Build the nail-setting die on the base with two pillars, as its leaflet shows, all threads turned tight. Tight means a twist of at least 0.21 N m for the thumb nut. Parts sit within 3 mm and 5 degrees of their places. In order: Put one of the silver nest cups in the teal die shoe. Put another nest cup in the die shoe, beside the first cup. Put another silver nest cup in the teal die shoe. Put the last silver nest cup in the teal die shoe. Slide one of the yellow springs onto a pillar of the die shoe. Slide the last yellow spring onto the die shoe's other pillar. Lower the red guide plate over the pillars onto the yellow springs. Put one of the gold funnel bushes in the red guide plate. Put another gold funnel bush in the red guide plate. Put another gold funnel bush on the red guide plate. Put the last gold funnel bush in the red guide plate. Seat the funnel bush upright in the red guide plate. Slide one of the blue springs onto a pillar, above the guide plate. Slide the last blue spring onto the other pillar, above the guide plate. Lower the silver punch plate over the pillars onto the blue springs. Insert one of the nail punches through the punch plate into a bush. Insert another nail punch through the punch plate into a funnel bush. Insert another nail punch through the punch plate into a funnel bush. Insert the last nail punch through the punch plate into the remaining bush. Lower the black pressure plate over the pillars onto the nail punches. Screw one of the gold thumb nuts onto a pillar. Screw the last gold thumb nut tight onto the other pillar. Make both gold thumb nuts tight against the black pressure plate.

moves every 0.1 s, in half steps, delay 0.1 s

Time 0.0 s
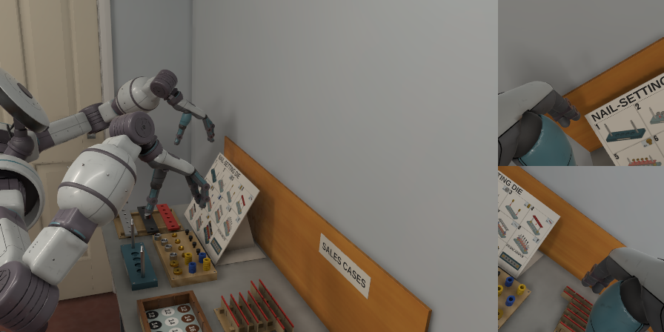C520 R457639552499600500589501545119t521486652i530630654m506630655e394649454 L451642715500600499411499454119t522514652i530370654m506370654e340637759

hold
R500498500 L500496500
R500490500e498492501 L500488500e509508496
R499478498e500480500 L499478498e513508491
R497468500e497470500 L499470498e513500491
R497462500e496460498 L499460498e512488489
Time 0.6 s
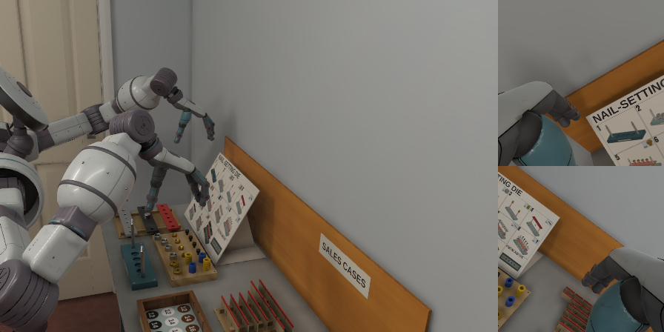C520 R457637551499600500589501545119t521486652i530630654m506630655e394647454 L451640715500600499411499455119t522514652i530370654m506370654e342638758

R498454501e496452498 L499452498e513482488
R500446500e496446498 L502446499502500499500e512474486
R500450500e495446496 L500450500e509472489
R502456499502500499500e493452497 L500456500e506472491
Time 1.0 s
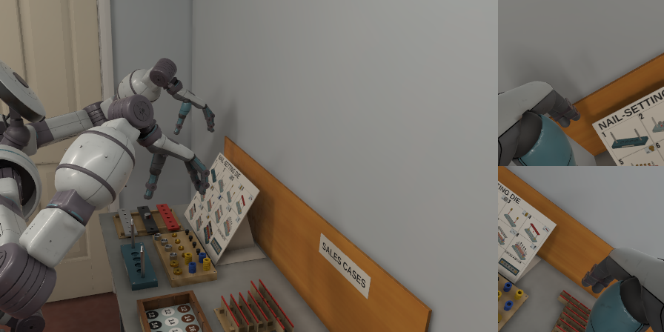C520 R456628552499600500589501546119t521486652i530630654m506630655e393637453 L451630714500600499411500455119t522514652i530370654m506370654e344635755

R500462500e495458496 L500462500e504474492
R500462500e496458498 L500462500e504472492
R500458500e496454498 L500458500e504470492
R500462500e496458498 L500462500e503470493
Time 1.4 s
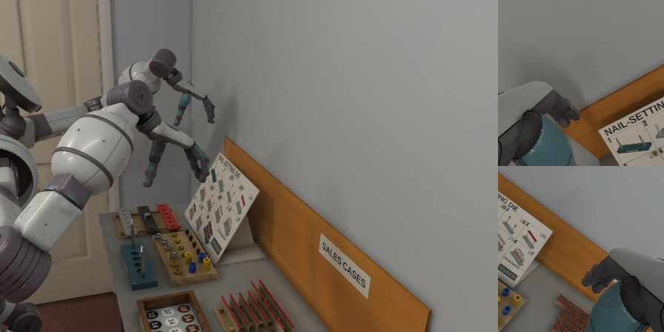C520 R456620551500600501589500546119t521486652i530630654m506630655e392628453 L451622714500600499411500454119t522514652i530370654m506370654e345629753

R499464498e496460498 L500462500e503472493
R500464500e496460498 L500464500e500470493
R500458500e496452498 L500456500e500466493
R500452500e493446497 L500452500e501462492
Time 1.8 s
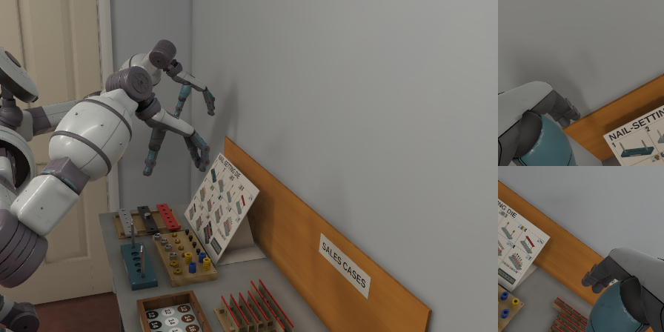C520 R456612551499600501589500546119t521486652i530630654m506630655e391619452 L451614714500600499411500454119t522514652i530370654m506370654e346623752

R500452500e492446496 L499452498e501464492
R500460500e493454497 L499458498e500466493
R499460498e493456497 L499460498e500468493
R499464498e492458496 L500462500502500499500e498468494
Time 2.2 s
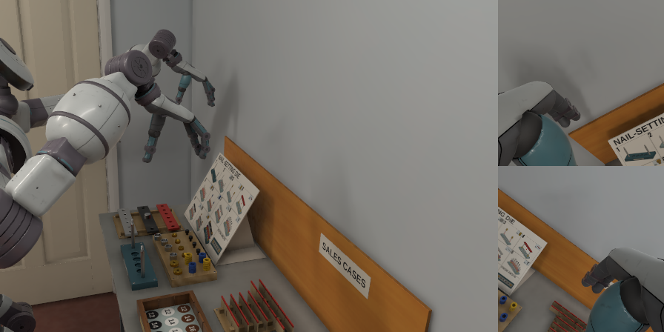C520 R456603551500600501589500546119t521486652i530630654m506630655e390609452 L450605714500600499411500454119t522514652i530370654m506370654e346616750

R500464500499500498500e492458496 L500464500e497470492
R498462501e492454496 L500464500e497468492
R498462501e489450495 L499458498e496464491
R500454500e485440493 L499452498e496458488
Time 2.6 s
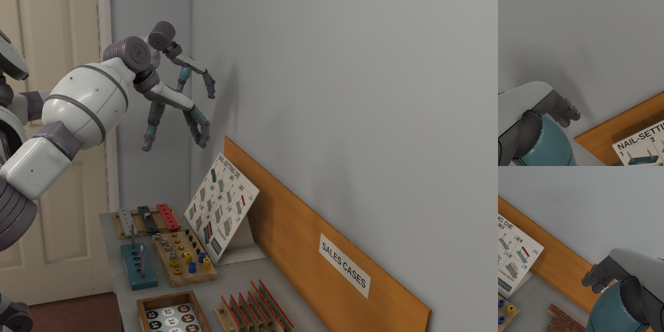C520 R456595551500600500589500546119t521486652i530630654m506630655e388600451 L450597714501600500411501454119t522514652i530370654m506370654e346609749

R500450500502500499500e484434492 L500450500e493456487
R499450498e481430491 L500450500e492454486
R497452500e477426489 L497452500e489454485
R500452500e473414490 L499450498e490454483
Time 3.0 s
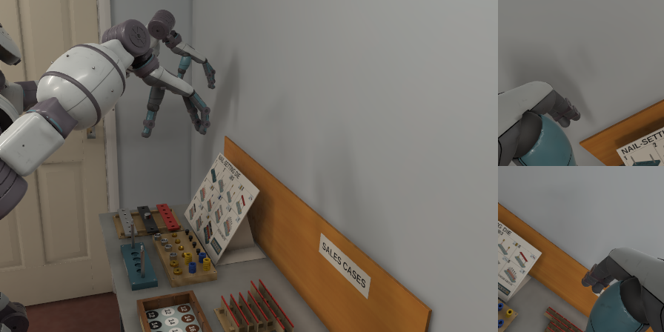C520 R456586551500600501589499546119t521486652i530630654m506630655e385587450 L450587714501600500411501454119t522514652i530370654m506370654e345600746

R500454500e470408489 L500454500e489456481
R500460500e466404487 L503462500e489460478
R501468502500500500500e463402490 L503472500e485466479
R503478500e467408492 L503484500e486476478
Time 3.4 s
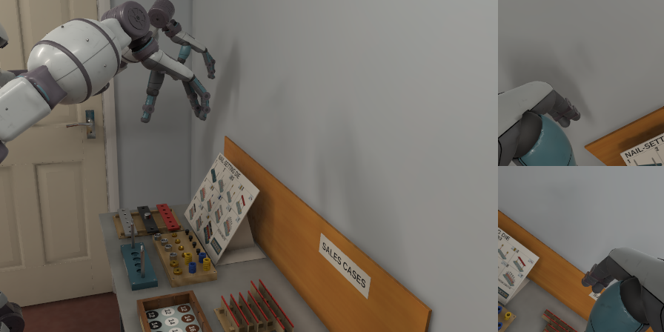C520 R456577551500600500589499546119t521486652i530630654m506630655e379568448 L450578714501600500411501454119t522514652i530370654m506370654e343591742

R504492502500500503500e476434498 L502496503498500501500e494494482
R505502504e487464499 L505508504e502510486
L506512501
hold
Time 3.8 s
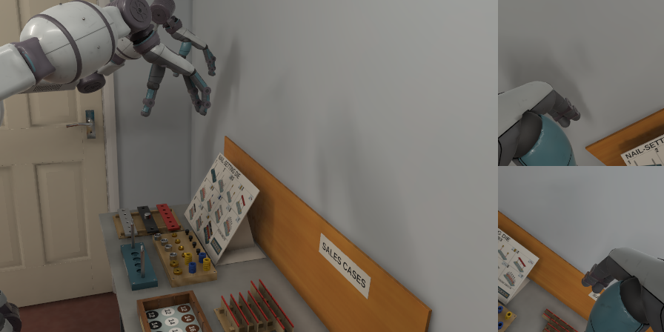C520 R456575551498600500589502545119t521486652i530630654m506630655e374552447 L450577715500600499411499455119t522514652i530370654m506370654e342589738

hold
hold
R496494498 L494494499500500500500
B496500500
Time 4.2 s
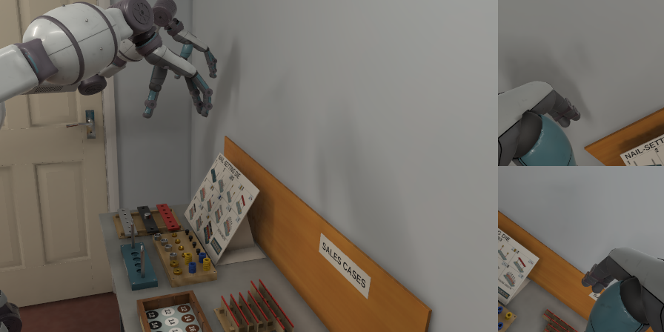C520 R457575552499600500589501546119t521486652i530630654m506630655e374552447 L451578715500600499411500455119t522514652i530370654m506370654e342590738

L501498502 B485500500
B469500500
B455500500
B448500500
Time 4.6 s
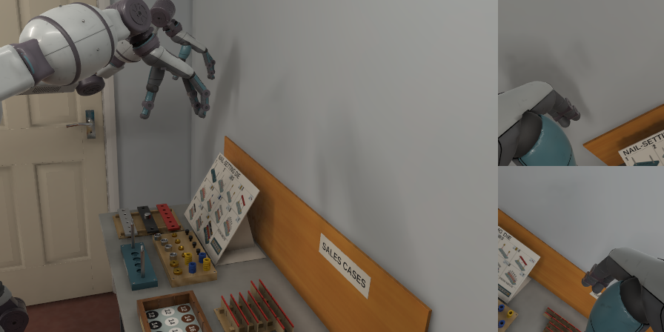C520 R454576550498600500589502545119t521486652i530630654m506630655e369552444 L449579713499600498411498455119t522514652i530370654m506370654e337590736

B451500500
B463500499
B482500500
hold
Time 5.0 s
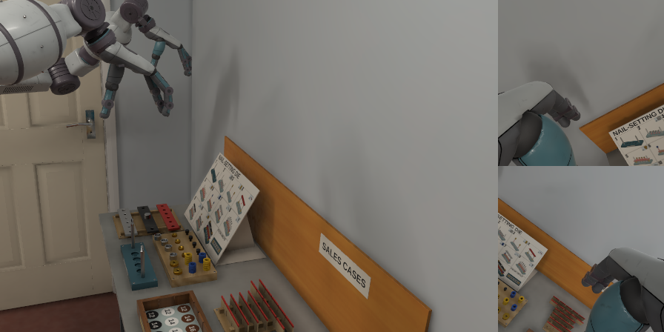C520 R432573539500600501589500545119t521486652i530630654m506630655e352552436 L426575702501600499411500455119t522514652i530370654m506370654e320589727

hold
hold
hold
hold
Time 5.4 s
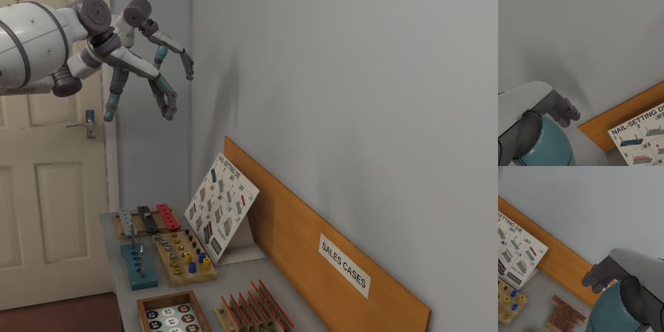C520 R437576541498600500589502546119t521486652i530630654m506630655e352553435 L431579704499600499411498455119t522514652i530370654m506370654e320590727

hold
hold
hold
hold
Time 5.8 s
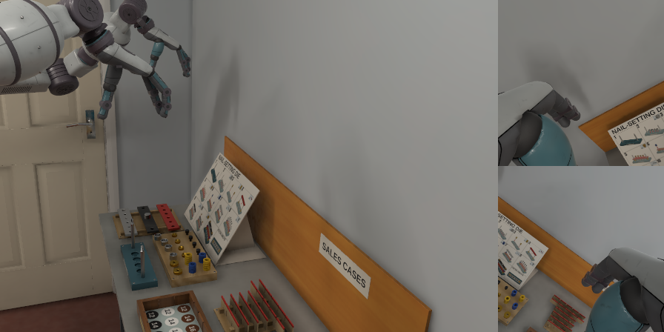C520 R433574539499600500589500545119t521486652i530630654m506630655e351553435 L428576703500600499411500455119t522514652i530370654m506370654e320589727

hold
R494498499 L495496496
R494500499503500500500
R498504504504502502500
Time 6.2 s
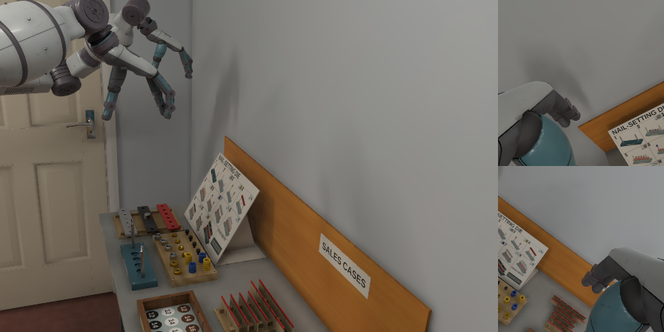C520 R435574541499600500589501546119t521486652i530630654m506630655e352553435 L429577703500600499411499455119t522514652i530370654m506370654e320589727

R501506512508504504500
R500510517512504506500
R496510522517506510500e503516498
R493510525521508512500e502518496
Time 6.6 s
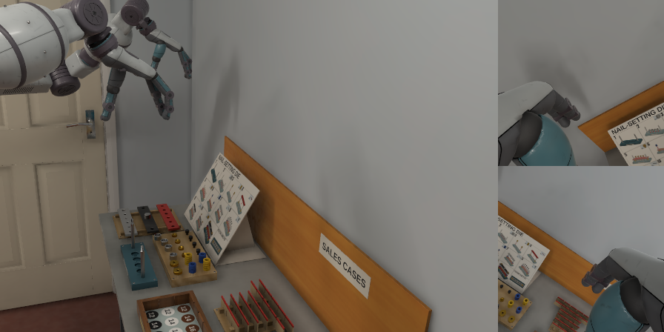C520 R434576542497600505590501544119t521486652i530630654m506630655e352554435 L429578703500600499411499455119t522514652i530370654m506370654e320590727

R493508527525510514500e502520496 L497496500
R492512533529512516500e505528496
R492514537531514519500e508536497
R492512543535514522500e508540497
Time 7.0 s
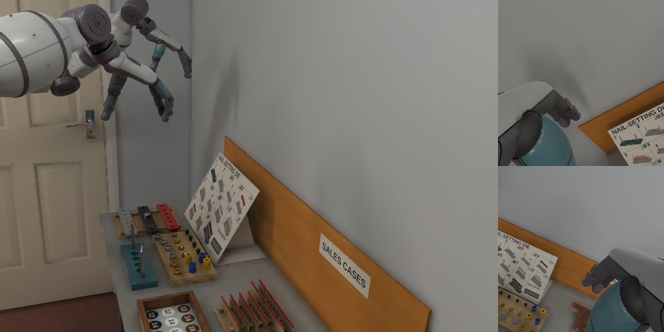C520 R432578549488597522593503538119t521486652i530630654m506630655e353558435 L429578703500600499411499455119t522514652i530370654m506370654e320590727

R491512546539516526500e509542499
R491506549542518531500e510542500
R490504551545518534500e511546502
R490498554547520538500e511550502
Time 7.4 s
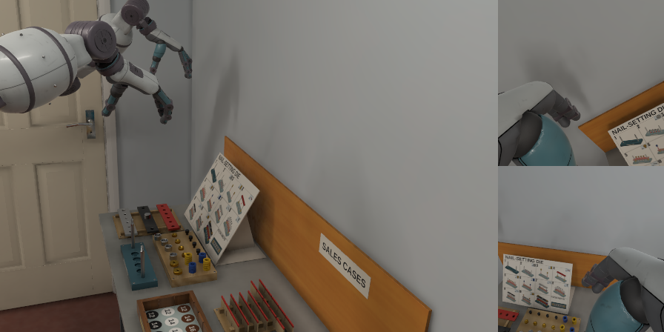C520 R430579559476585548595511529119t521486652i530630654m506630655e354565434 L429578703500600499411499455119t522514652i530370654m506370654e320589727

R493494555548522542500e511552502
R494492553549522548500
R497490554550522553500e512560506
R500484552552522556500e516564508
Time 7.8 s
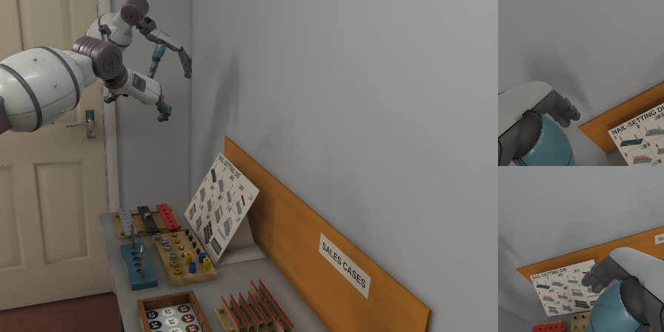C520 R428577571465556575593530521119t521486652i530630654m506630655e356574435 L429578703500600499411499455119t522514652i530370654m506370654e320590727

R505480551554522562500e515564511
R508480546553522567500e515568514
R512476543554520572500e517564517
R516486540552518579500e517560517
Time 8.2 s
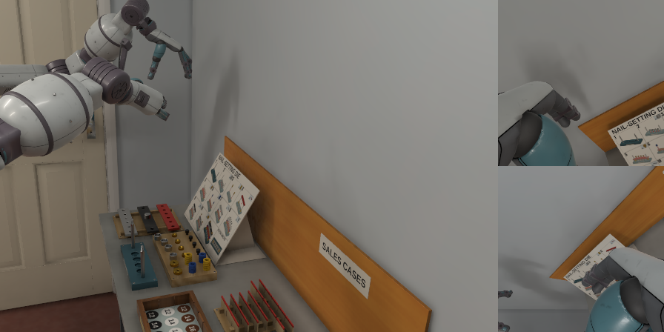C520 R428571582465508593578558524119t521486652i530630654m506630655e360586437 L429577703500600499411500455119t522514652i530370654m506370654e320589727

R525490539552516583500e520560520
R530484535552514586500e516562523
R532494531551512589500
R534504530549510593500
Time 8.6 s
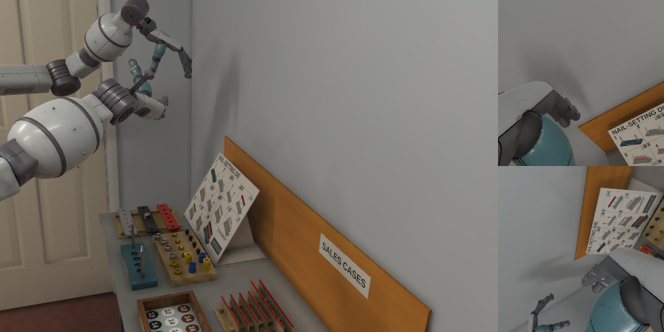C520 R434566589485459590541580543119t521486652i530630654m506630655e363599441 L429577703500600499411500455119t522514652i530370654m506370654e320589727

R537514530549506595500
R538520532548504598500
R537530535548500601500
R535540539548496604500
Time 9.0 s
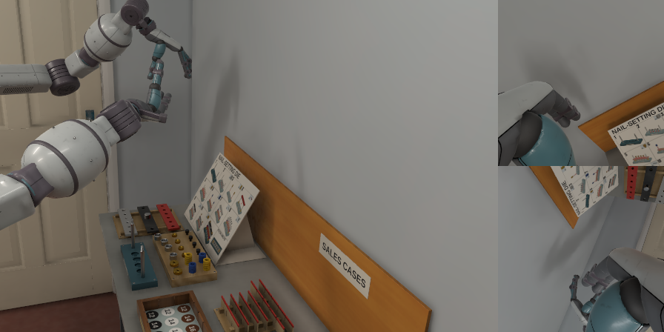C520 R443567595527434570492571570119t521486652i530630654m506630655e367611447 L429577703500600499411499455119t522514652i530370654m506370654e320589727

R530548542548494604500e520564545
R527558547545492603500e519562548
R519566553543490604500e518558549
R512566561543488604500 L500498500
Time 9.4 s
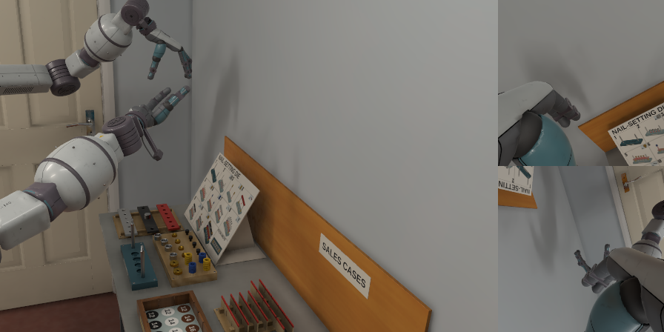C520 R451577602569449551453523586119t521486652i530630654m506630654e371624456 L429578703500600499411499455119t522514652i530370654m506370654e320590727

R501574566543486604500
R493578572543486604500
R484578580542488606500e520552565
R478570590539492602500e524550574
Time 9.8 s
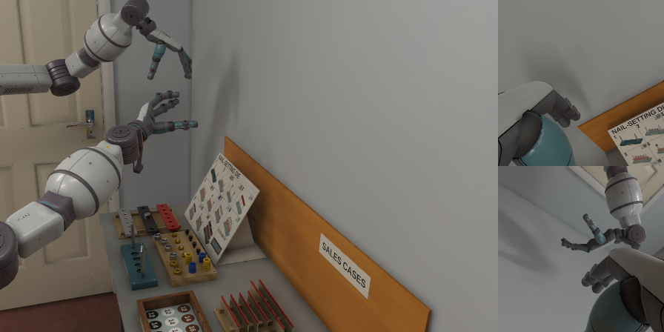C520 R453594615587493549453460578119t521486652i530630654m506630655e374635467 L429578703500600499411499455119t522514652i530370654m506370654e320590727

R478556590533500587500e525548583
R480536578520510565500e523546587
R483518566507516544500e523540587
R483514554498516536500e521534584
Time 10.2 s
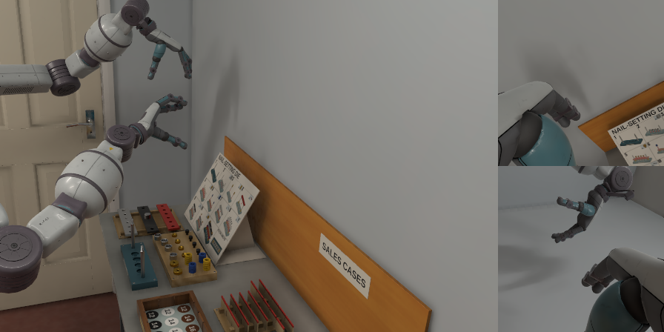C520 R449607632579533552490424564119t521486652i530630654m506630655e379645483 L429578703500600499411499455119t522514652i530370654m506370654e320589727

R481516548495514531500e520528582
R479520542493512532500e519520575
R480532537491512536500
R484546526490514541500
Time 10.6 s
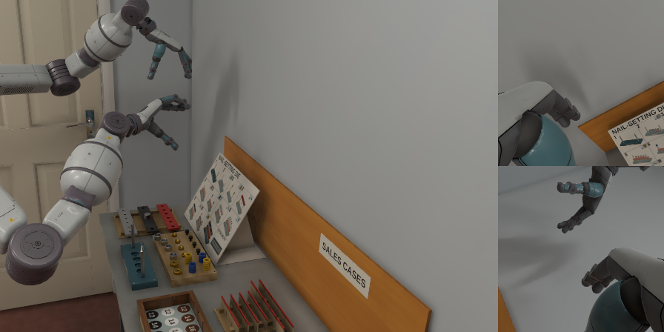C520 R445612642573552543515426565119t521486652i530630654m506630654e383651499 L429577703500600499411499455119t522514652i530370654m506370654e320589727

R489554515491514546500e519494543
R492564506491516549500e521484529
R493566497489518547500e521478522
R493564493489518547500e520482520
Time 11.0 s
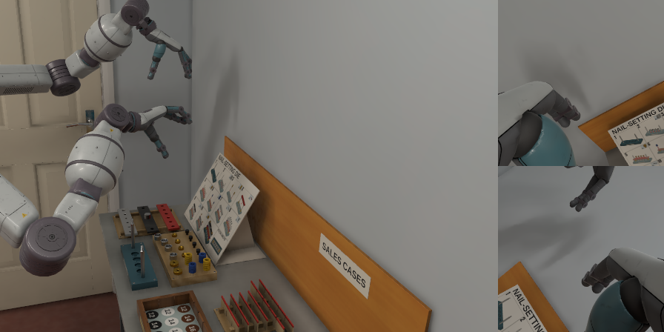C520 R442623646557575533542438566119t521486652i530630654m506630654e387651508 L429577703500600499411499455119t522514652i530370654m506370654e320590727

R490560490490518544500e518482519
R486554488488518541500e518482519
R483548487487518537500e517482517
R484540484488518531500e516482516
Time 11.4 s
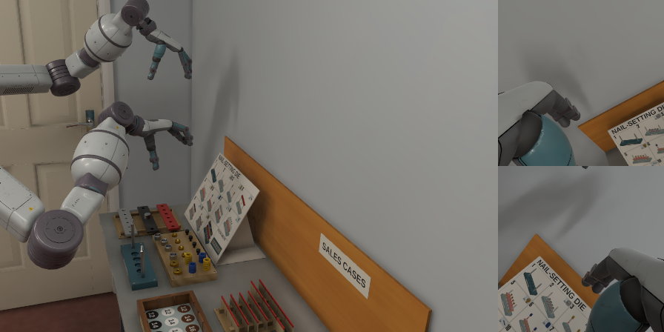C520 R438637643535591521566460563119t521486652i530630654m506630654e390648512 L429578703500600499411499455119t522514652i530370654m506370654e320590727

R484538484488516528500e512486513
R484530484489516525500e512488513
R487522485489514523500e512486513
R487522485490512520500e510488510
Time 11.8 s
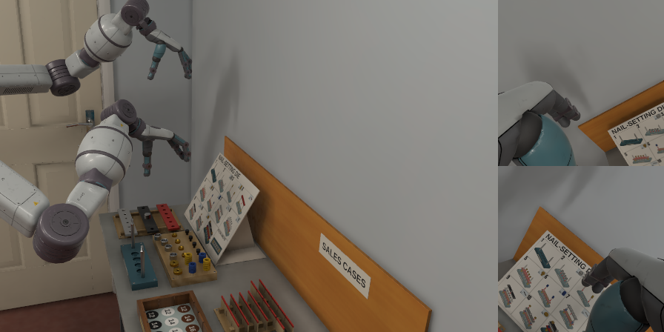C520 R434644640518598511580479557119t521486652i530630654m506630654e393645515 L429577703500600499411499455119t522514652i530370654m506370654e320590727

R486520488492510516500e509490509
R490512490492510513500e509492509
R491510491493508510500e506494508
R493508493496506508500e504494505
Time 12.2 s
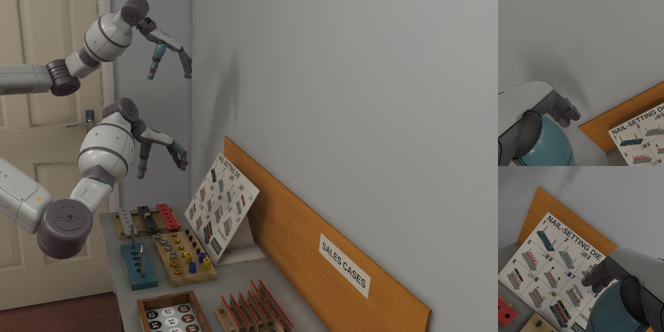C520 R431648637507600504586492551119t521486652i530630654m506630654e395643516 L429578703500600499411499455119t522514652i530370654m506370654e320590727

R496506495496504505500
hold
R500500500
hold
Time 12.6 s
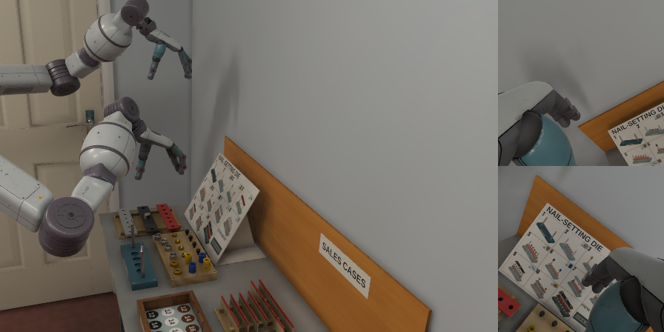C520 R430650636502600501587497548119t521486652i530630654m506630654e395642517 L429578703500600499411499455119t522514652i530370654m506370654e320590727

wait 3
Ri501500500
Ri502500500m502500500
Ri503500500m503500500
hold
hold
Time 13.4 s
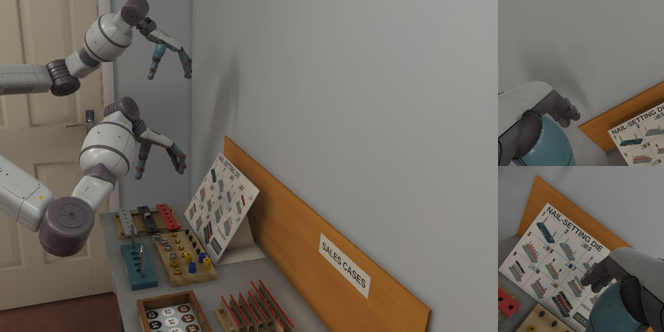C520 R430649636502600501587497548119t521486652i532629654m508630654e395642517 L429578703500600499411499455119t522514652i530370654m506370654e320590727

hold
Ri501500500
hold
R500502500t500503501i500494501m500497500
R500504500t500506501i500491501m500493500
R500508500t500509501i500489500m500490500
R500512500t500510501i500490500m500490500
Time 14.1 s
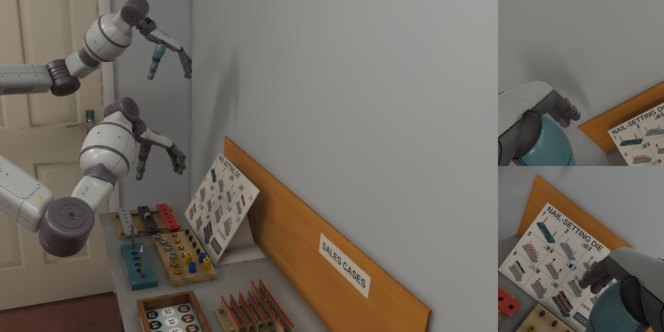C520 R430650636502600501587497548112t522491653i533621655m509625654e395642517 L429578703500600499411499455119t522514652i530370654m506370654e320590727

R500518500t500510500i500490500m500490500
R500524500t500511500i500490500m500489500
R500530500t500510500i500489500m500489500
R500536500t500510500i500489500m500489500
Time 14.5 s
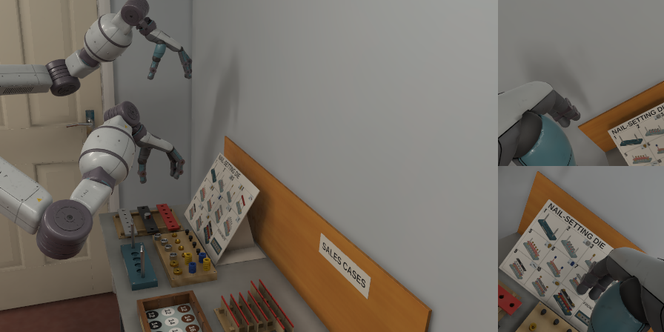C520 R430654636502600501587497548085t522504653i533608655m509612654e394643516 L429578703500600499411499455119t522514652i530370654m506370654e320590727

R500540500t500511500i500489500m500489500
R500542500t500510500i500489500m501489500
R500544500t500509500i500489500m501489500
R500546500t500509500i500489500m500489500
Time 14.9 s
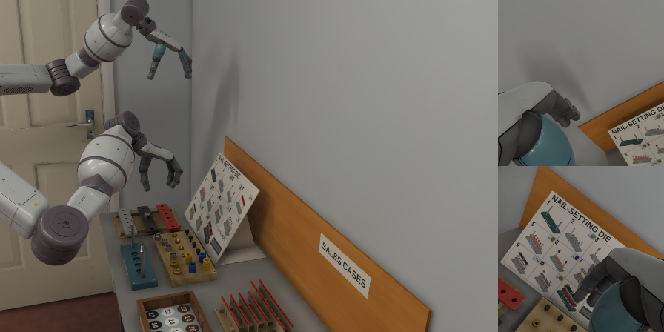C520 R430662636502600501587497548059t522517653i533594655m509598655e392647515 L429578703500600499411499455119t522514652i530370654m506370654e320590727

R500548500t500509500i500495500m500489500
R500548500t500510500i500495500m500495500
R500546500t500509500m500495500e488512487
R500546500t500505499i500494499m500496499
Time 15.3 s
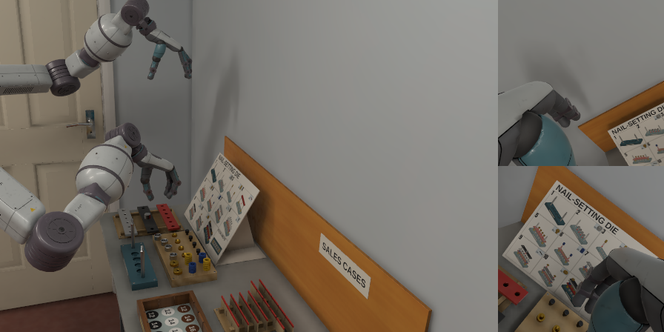C520 R430671636502600501587497548038t522528654i533585655m509587655e389650513 L429578703500600499411499455119t522514652i530370654m506370654e320590727

R502544499t500500499i500499500m500499500
R500546500t499500500m500499500
R500548500t500509498i500497499m500497499
R500546500t500499500i500501500m500499500
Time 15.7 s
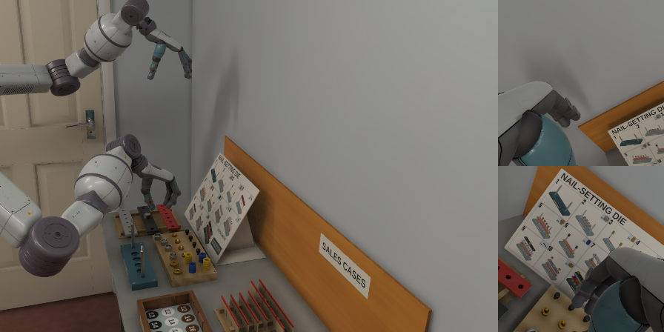C520 R430681635502600501587497548032t521531653i533583655m509584654e386653511 L429578703500600499411499455119t522514652i530370654m506370654e320590727

R498544501t500500501m500501500
R500542500t500497501
R500538500
R500534500
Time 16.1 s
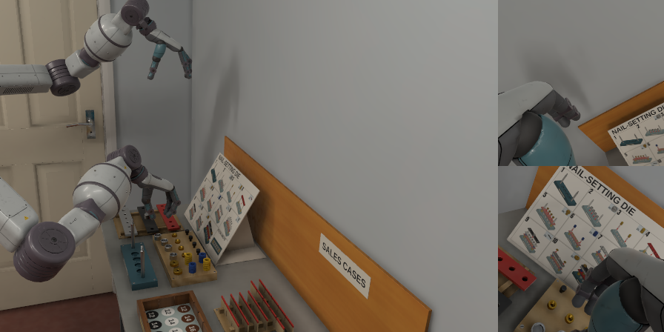C520 R430689636502600501587497548031t521532653i533584654m509584654e383656511 L429578703500600499411499455119t522514652i530370654m506370654e320590727

R500532500e493504493
R500530500e495502494
R502524499e495504494
R498522501
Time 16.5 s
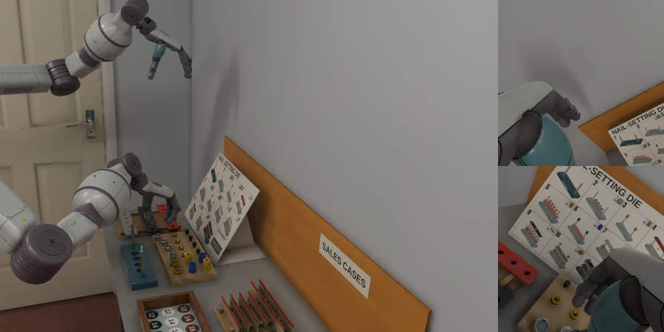C520 R430695636503600501587497548031t521532653i533584654m509584654e382657510 L429577703500600499411500455119t522514652i530370654m506370654e320589727

R500516500
R501510502
R500510500
R500508500
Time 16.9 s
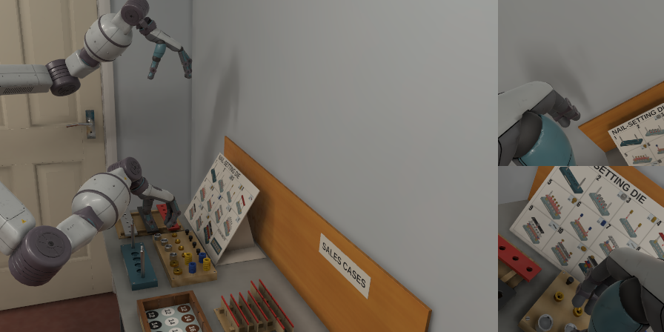C520 R430699636502600501587497548031t521532653i533584654m509584654e381658510 L429577703500600499411499455119t522514652i530370654m506370654e320589727

hold
hold
hold
R494500509
R486502522500498500500
